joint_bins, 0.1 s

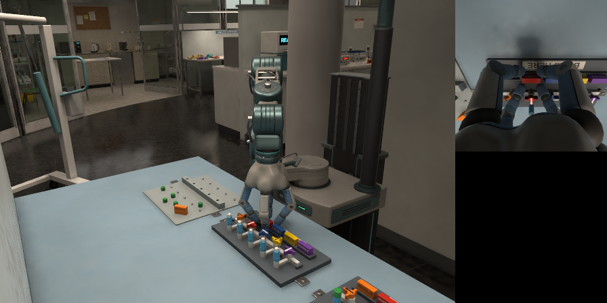R joints 18 -73 13 99 0 68 7, 436 252 39, 0 0 -100, 68 73 0, 37, tips 0 -29 157, 28 0 157, 0 28 157, -28 0 157. Torso joints 497. Base. Camera 928 916 502, -47 -82 -32, -86 51 -3

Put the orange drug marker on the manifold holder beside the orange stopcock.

128 128 127 127 128 129 128 60 128 128 128 128 128 128 128 128 128 128 128 128 128 128 128 128
